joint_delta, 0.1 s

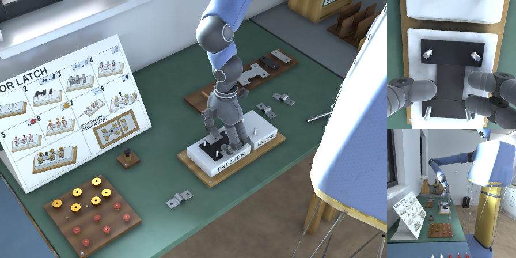R joints 80 34 -120 123 -63 -26 15, 487 -138 60, 0 1 -100, -94 35 0, 34, tips 0 -29 159, 15 28 161, -15 27 160. Torso joints 876. Base. Camera 48 766 1111, 36 -61 -71, -86 -52 1

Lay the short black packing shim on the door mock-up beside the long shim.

R527515501524486514518495t500502499i500498499m500498500 B500500500
